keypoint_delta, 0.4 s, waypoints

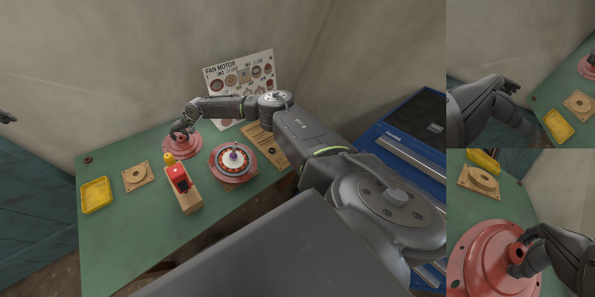R -198 538 461, 0 100 0, -99 0 12, 44, tips 13 11 105, 20 68 106, 5 66 105, -8 34 55, -18 33 51. L -444 220 202, 0 100 0, 46 0 -89, 81, tips 13 10 103, 18 -89 104, 3 -90 105, -11 -90 102, -24 -88 86. Base. Camera 567, 0 80 60, 100 0 0

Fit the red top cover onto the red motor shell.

R500500500479500503521500497t502528493i499484497m500486496r499500498l500500498 L500500500 B500500500
